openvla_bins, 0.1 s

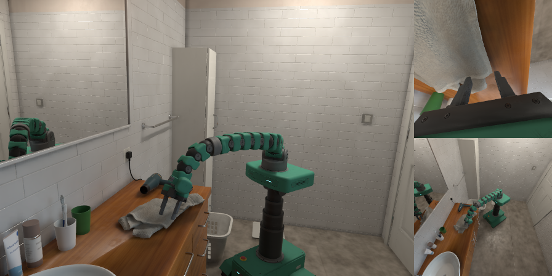R -173 333 1170, -33 92 -19, 90 25 -36, 50. Camera 799, 3 -98 -20

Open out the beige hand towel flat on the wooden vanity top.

128 130 128 128 128 128 95
